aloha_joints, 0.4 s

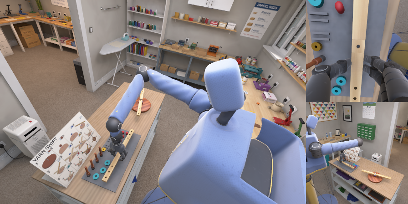R joints 91 4 -112 114 -70 -8 -2, 520 139 72, 0 0 -100, -94 -34 0, 28, tips 0 -25 175, 15 25 177, -15 25 177. Torso joints 844. Base. Camera 89 475 1093, 40 -65 -65, -78 -61 13
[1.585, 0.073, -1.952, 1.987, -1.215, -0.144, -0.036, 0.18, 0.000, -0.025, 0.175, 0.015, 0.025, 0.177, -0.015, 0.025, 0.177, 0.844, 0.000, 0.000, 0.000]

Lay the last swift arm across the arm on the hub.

[1.643, 0.234, -1.938, 2.065, -1.234, -0.099, 0.034, 0.08, 0.000, 0.002, 0.163, 0.015, 0.001, 0.168, -0.015, 0.002, 0.168, 0.842, 0.000, 0.000, 0.000]
